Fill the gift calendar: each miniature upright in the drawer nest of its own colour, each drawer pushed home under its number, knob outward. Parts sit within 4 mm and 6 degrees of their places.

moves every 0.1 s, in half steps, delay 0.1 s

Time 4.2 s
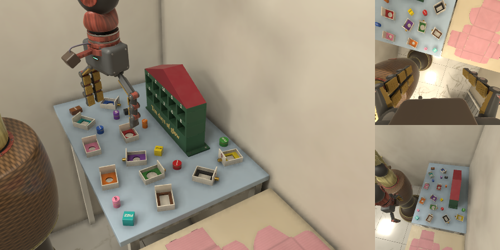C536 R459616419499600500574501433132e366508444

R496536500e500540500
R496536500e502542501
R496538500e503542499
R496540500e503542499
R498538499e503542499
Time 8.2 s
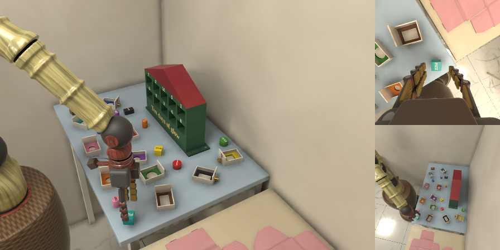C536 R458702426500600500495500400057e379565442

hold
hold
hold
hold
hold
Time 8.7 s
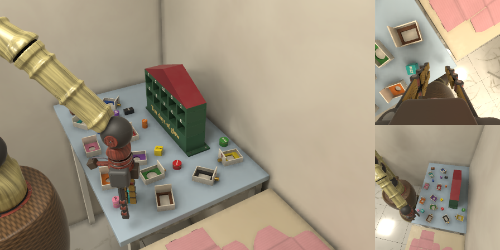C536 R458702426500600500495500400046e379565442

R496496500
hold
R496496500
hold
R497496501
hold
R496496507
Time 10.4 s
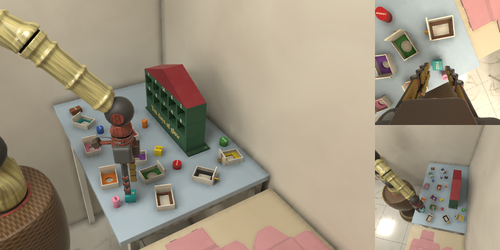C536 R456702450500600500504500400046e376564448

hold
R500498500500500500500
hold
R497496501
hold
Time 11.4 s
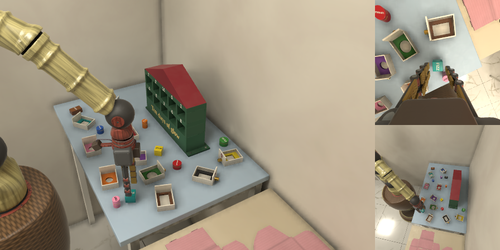C536 R456704450500600500504500400046e378565448

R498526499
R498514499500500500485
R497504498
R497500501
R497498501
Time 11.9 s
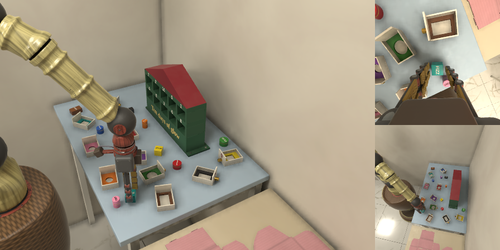C536 R456710450500600500504500400046e383567448

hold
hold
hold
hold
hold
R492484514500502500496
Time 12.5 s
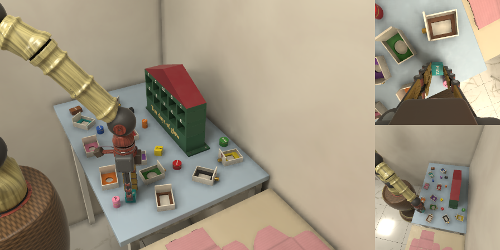C536 R456710450500600500504500400034e383567448

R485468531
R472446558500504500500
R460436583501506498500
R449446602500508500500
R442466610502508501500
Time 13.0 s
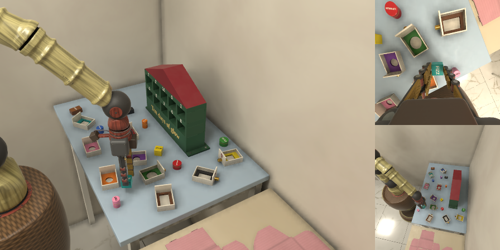C536 R450699464501600499500499400033e369563451

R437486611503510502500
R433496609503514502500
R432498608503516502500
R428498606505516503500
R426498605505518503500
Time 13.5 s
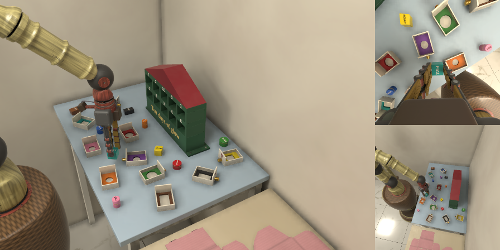C536 R435697491501600498489498401033e363562454

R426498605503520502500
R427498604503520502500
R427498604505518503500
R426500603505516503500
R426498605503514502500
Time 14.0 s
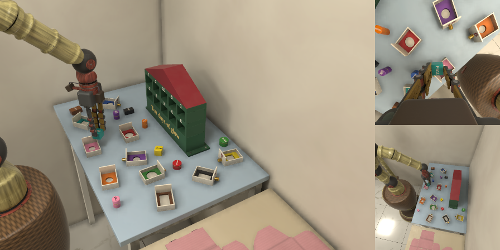C536 R414697522501600499471499404033e361562461

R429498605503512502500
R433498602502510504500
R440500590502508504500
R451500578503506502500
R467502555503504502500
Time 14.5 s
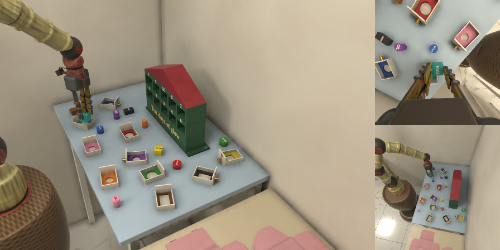C536 R396697549501600498462499407033e362565474

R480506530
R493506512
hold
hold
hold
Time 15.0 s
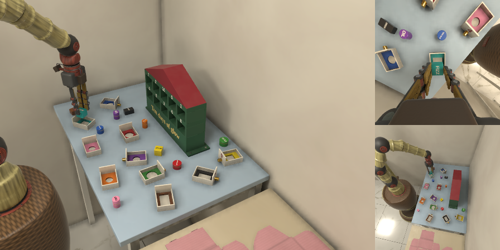C536 R393698556500600500461500408033e363566478

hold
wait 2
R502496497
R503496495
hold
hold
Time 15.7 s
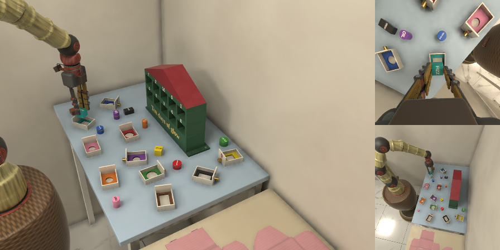C536 R393698555500600500461500408033e363566478

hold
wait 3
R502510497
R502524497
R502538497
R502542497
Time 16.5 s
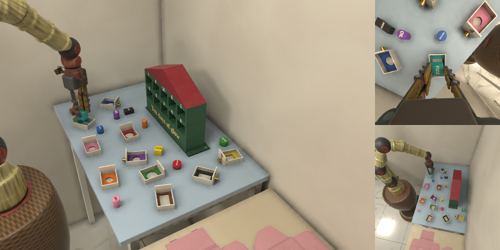C536 R393704555500600499461499408033e364567481

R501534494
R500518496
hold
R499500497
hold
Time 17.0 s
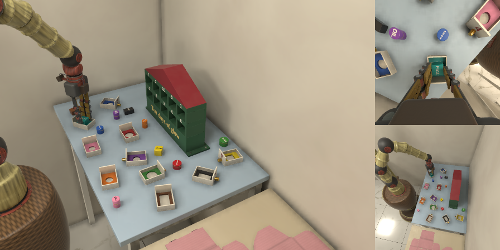C536 R393709555500600500461500408033e365569483

hold
R501498498500502500532
hold
hold
hold
hold
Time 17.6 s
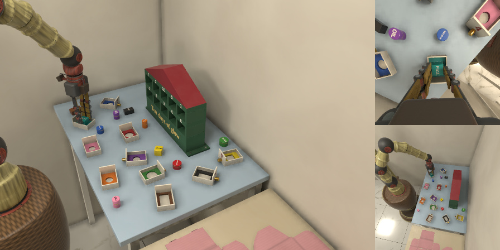C536 R394709555500600499460499408039e365569484

R500496496
hold
hold
hold
hold
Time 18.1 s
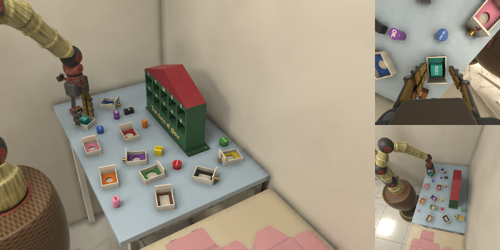C536 R394709555500600499460500408066e365569483

R492500502498500495500
R480506507494500485500
R468510512489500475500
R461512517487502470500
R468508516491502474500
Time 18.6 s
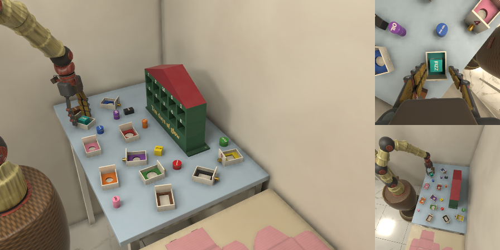C536 R389711557513599493460499408066e362570487

R480504507494500483488
R493500501
hold
hold
hold
